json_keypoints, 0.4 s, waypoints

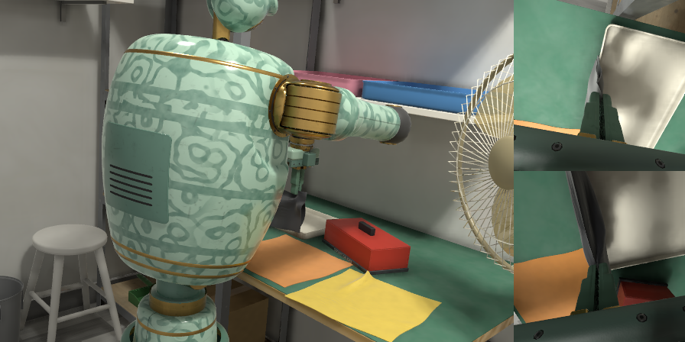R 463 3 133, -1 2 -100, 98 -20 -1, 2. L 493 175 131, 0 -1 -100, 98 -20 0, 3. Base. Camera -821 -766 519, 80 56 -22, 59 -80 8
{"right": {"points": [464.4, 1.0, 253.2, 452.3, 5.0, 133.4, 474.0, 0.7, 133.1]}, "left": {"points": [493.0, 176.9, 250.9, 504.1, 173.1, 130.9, 481.9, 177.7, 130.9]}, "base": [0.0, 0.0, 0.000]}

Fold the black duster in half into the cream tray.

{"right": {"points": [491.8, -3.6, 231.8, 481.0, 0.4, 111.9, 500.7, -3.6, 111.7]}, "left": {"points": [519.7, 171.2, 231.2, 532.6, 167.2, 111.3, 507.9, 172.2, 111.1]}}
